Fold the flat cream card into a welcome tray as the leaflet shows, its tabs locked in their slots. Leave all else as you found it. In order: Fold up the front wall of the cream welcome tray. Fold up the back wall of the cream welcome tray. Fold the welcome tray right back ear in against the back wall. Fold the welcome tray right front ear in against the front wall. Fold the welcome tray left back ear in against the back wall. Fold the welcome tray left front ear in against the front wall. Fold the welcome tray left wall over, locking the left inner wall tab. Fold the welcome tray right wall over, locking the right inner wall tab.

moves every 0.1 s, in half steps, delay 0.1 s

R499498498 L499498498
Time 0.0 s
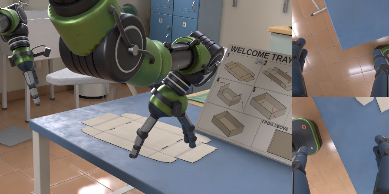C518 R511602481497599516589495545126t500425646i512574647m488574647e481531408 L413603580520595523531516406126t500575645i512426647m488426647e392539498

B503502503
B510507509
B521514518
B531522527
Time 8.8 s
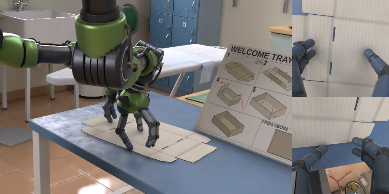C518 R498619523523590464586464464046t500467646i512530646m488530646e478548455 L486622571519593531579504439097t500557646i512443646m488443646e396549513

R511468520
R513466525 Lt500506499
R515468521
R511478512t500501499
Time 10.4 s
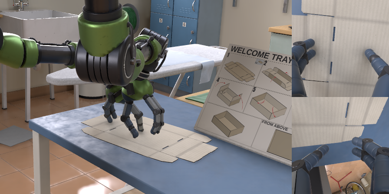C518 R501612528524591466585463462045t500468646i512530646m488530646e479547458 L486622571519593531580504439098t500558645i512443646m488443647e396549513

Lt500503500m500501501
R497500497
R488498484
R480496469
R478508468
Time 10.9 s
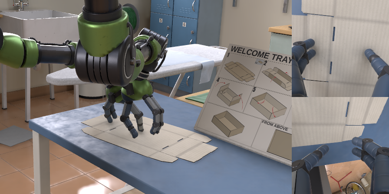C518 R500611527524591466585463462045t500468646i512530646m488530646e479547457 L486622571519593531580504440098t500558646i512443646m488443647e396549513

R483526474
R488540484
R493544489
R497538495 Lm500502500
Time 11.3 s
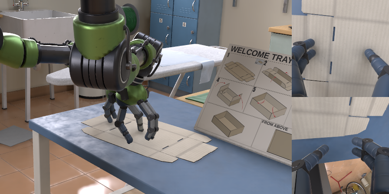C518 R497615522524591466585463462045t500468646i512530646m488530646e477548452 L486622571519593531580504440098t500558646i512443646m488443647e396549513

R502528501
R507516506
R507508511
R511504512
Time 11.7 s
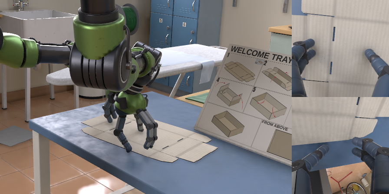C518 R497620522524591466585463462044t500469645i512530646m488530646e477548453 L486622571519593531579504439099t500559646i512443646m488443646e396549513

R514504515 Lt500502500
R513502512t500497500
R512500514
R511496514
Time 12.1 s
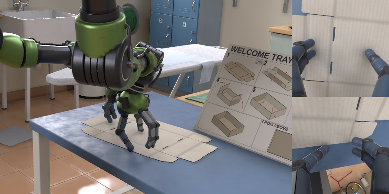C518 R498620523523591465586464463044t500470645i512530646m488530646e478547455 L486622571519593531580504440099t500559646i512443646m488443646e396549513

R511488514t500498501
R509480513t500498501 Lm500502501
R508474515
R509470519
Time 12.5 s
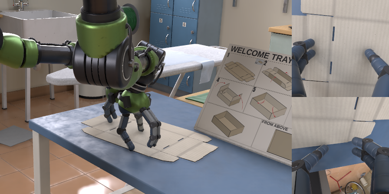C518 R499619523523590464586464464046t500467646i512530646m488530646e478547455 L486622571519593531580504440099t500558646i512443646m488442646e396549513

R510468522
R513470525
R515472525 Lt500501500m500503502
R514480523t500500499
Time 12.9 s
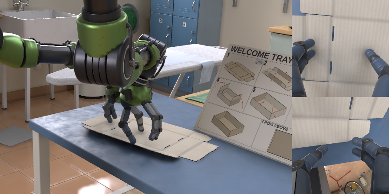C518 R500614525524590464586463464046t500467646i512530646m488530646e479547457 L486622571519593531580504440099t500559645i512443646m488442646e396549513

Rt500501499 Lm500504502
hold
Rt500501500 Lt500499500
Lm500504501
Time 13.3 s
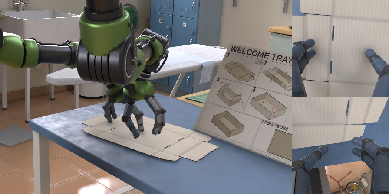C518 R502612528524591466585464462046t500468645i512530646m488530646e479547458 L486622571518593531580504440099t500559645i512443646m488442647e396549513

R499498498501496498500
R493494488503480490500 L490526491498502506500
R487492475503462482500 L490528491500502506500m500505501
R484500468504454480500 L488528490502500507500
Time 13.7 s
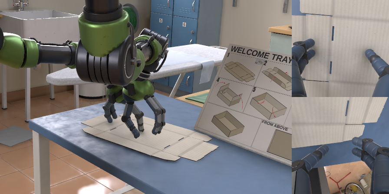C518 R502612527527591467586462465045t500468645i512530646m488530646e479547457 L487622571518593531580504440099t500559645i512443646m488442647e396549513

R484514468504458480500 L489530488504500507500t500499501
R490534476504472487500 Lm500505501
R494546486502486494500 Lm500505501
R499542496 Lt500499502
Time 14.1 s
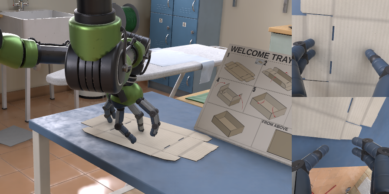C518 R499613523544587478587453486045t500468645i512530646m488530646e475549448 L486622571519593532580505441099t500559645i512443646m488442647e395549513

R503532503 Lt500499502m500506501
R506518508 Lt500499502
R508508509
R509502511
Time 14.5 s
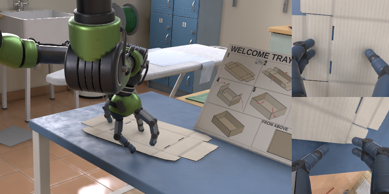C518 R499619522545587479587452488044t500469645i512530646m488530646e475549448 L486622571519593532580504440099t500559646i512443646m488442647e395549513

R511502512 Lt500498501m500507501
R510502509t500498500 Lt500499500i500501500m500504500
R508500507t500498501 Lt500496501i500504501
R507494506 Lt500493501i500506501m500506501
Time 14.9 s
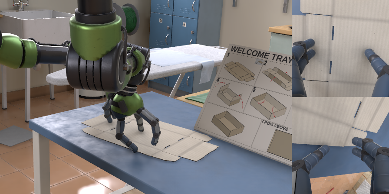C518 R500620524544587479587453488044t500470645i512530646m488530646e476548450 L486622571519593532580504440099t500558646i512443646m488442647e395549513

R507488506t500498501 Lt500494501i500504501
R506482508 Lt500496501i500501500m500505501
R505474510 Li500498500m500505501
R508470515 Lt500498501m500504501
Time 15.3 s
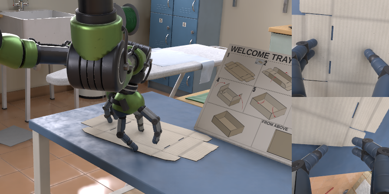C518 R501618524544587479587453488047t500467646i512530646m488530646e476548451 L487622570519593532580504441096t500557645i512448647m488441646e395549513

R511468518t500501500 Lt500499501i500497500
R515468521 Lt500499500
R516472524t500503499 Lm500503500
R513480520 Lt500499500
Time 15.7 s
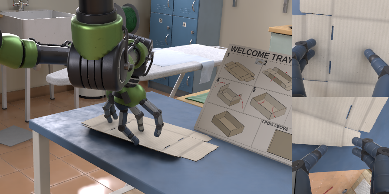C518 R502613525544587478587453488048t500465646i512530646m488530646e476548452 L487622570519593532580504441097t500557645i512445647m488441646e395549513

Rt500504499
Rt500503500 Lt500499501m500502501
Rt500503500
R505500506 Lt500499501i500499499
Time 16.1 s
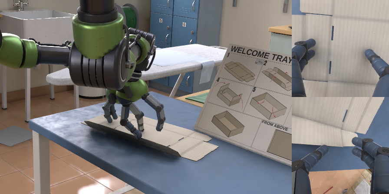C518 R503610527544587479588453488045t500468645i512530646m488530646e477548453 L487622570519593532581504441098t500558644i512445647m488442646e395549513

R501502502
R489504488504508499500
R477510472508516500500
R473520458515532505500 L488530492501502511500
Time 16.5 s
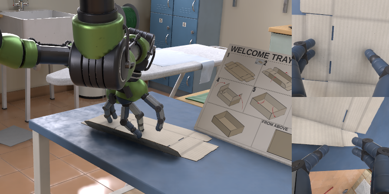C518 R503611527544587479587453487044t500469645i512530646m488530646e476548453 L487622570519593532581504441098t500558645i512444646m488442646e395549513

R480532456521540508500t500500501
R495542467517536507500t500499500
R506544485511522505500t500498500
R518526503
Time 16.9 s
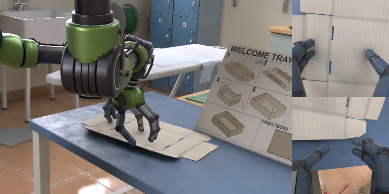C518 R499616520536591479584458465044t500470646i512530646m488530646e474549442 L487622570518593532581504441098t500558645i512444646m488442646e395549513

R521504513
R524480518
R526466518
R532464524
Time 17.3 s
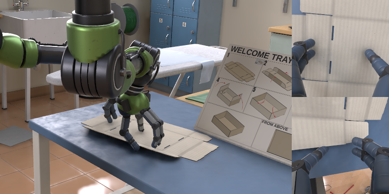C518 R502618521534592479583460461046t500468645i512530646m488530646e475549444 L487622570518593532581504441098t500558645i512444646m488442646e395549513

R541470531504504499500t500501500
R548482535516512501500t500502500
R550492534529518500500t500503500
R550502534529518500500
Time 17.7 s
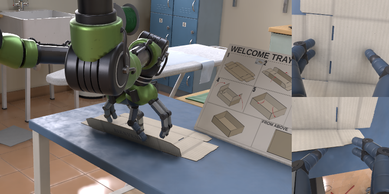C518 R508612526534592482582462458047t500467646i512530646m488530646e477549447 L487622570518593532581504441098t500558645i512444646m488442646e395549513

R544510534519512499500t500503500
R537518536
R531524536
R522524530
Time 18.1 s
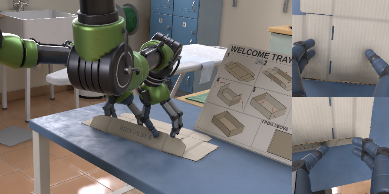C518 R515614532532594491579468447045t500469646i512530646m488530646e478548449 L487622570518593532581504441098t500558645i512444646m488442646e395549513

R516516517
R506496495t500498501
R496474478t500496501
R493452481501504498500t500496501
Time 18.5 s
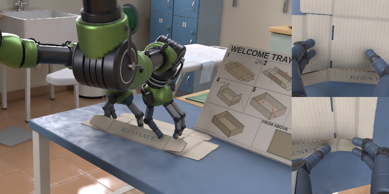C518 R517615534532595492579469447042t500472645i512530646m488530646e480548452 L486622570518593533581505442099t500559645i512444646m488443646e396549513

R499442498501508498500
R516456536502524494500t500498500
R537482572503542488500
R551504595506554487500
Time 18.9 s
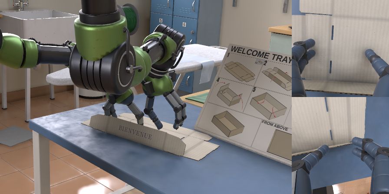C518 R518607534533594491576468443045t500468646i512530646m488530646e479548450 L487622570518593532581504441099t500559645i512444646m488442646e395549513

R555514604505558489500t500501500
R554518606505556491500t500501500
R550522605504552493500
R547528602503548497500
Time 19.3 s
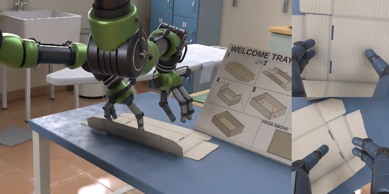C518 R527608551534592482550466421045t500468645i512530646m488530646e485544468 L487622570518593532581504441099t500559645i512444646m488442646e395549513

R542534596502544499500
R531542572502530499500
R516546544502516499500
R505536518
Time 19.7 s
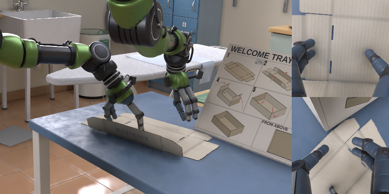C518 R535614568530592473526465410045t500468645i512530646m488530646e493531490 L487622570518593532581504441099t500559644i512444646m488442646e395549513

hold
R500506500502500501500
hold
hold
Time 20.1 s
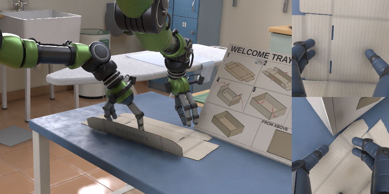C518 R535619570529592473524466409045t500468645i512530646m488530646e495527495 L487622570518593532581504441099t500559644i512444646m488442646e395549513

R499508502500498500500 L490530493
R499516504500496500500 L491530495
R498514501
R495508496 L492530498
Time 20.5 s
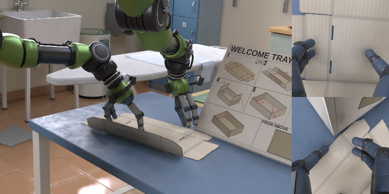C518 R535620571530592474525466409045t500468645i512530646m488530646e495525496 L487622570518593532581504441099t500558644i512444646m488442646e395549513

R493504489
R490504485
R492502485
Rt500499500
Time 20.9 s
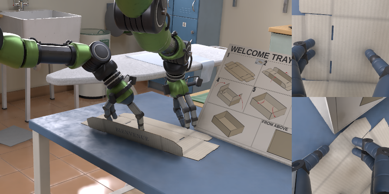C518 R534620570530592475526467409045t500469645i512530646m488530646e495527495 L487622570518593531581504441099t500559644i512444646m488442646e396549513

R492498491
R492492491
R492484491t500502500
R493478489t500504500
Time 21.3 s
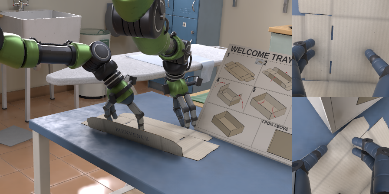C518 R534619569530592475525467409049t500465646i512530646m488530646e494529492 L487622570518593531580504441099t500558644i512444646m488442646e396549513

R491474487t500505499
R488474484t500507499
R485474481
R483478478t500508499
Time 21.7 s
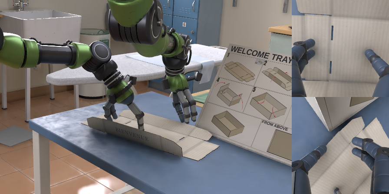C518 R533615568530592475525467409049t500464646i512530646m488530646e492532489 L487622570518593531580504441099t500558644i512444646m488442646e396549513

R485486481t500508499
R490498485t500508499
Rt500508499
hold
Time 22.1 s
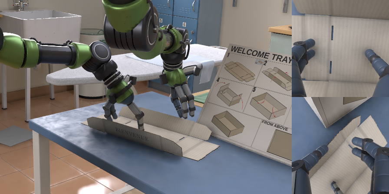C518 R531611566530592476525468409046t500467646i512530646m488530646e490535485 L487622570518593531580504441099t500558644i512444646m488442646e396549513

hold
R507510511498494501500
R518514530498486499500
R528524538501474498500
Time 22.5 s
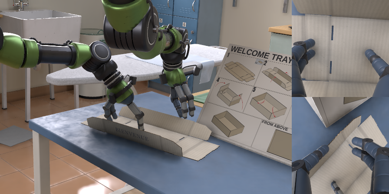C518 R531611567530592476526468409044t500469645i512530646m488530646e491535485 L487622570518593531580504441099t500559644i512444646m488442646e396549513

R533532535505464497500t500498500
R525542516507468498500t500495500
R515544500505480497500
R503524484502490499500
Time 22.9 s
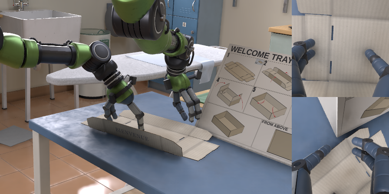C518 R536616573535592483541469414042t500471645i512530646m488530646e495529492 L487622570518593531580504441099t500558644i512444646m488442646e396549513

R495502474
R491478468
R492466464
R486468454499496502500t500500501
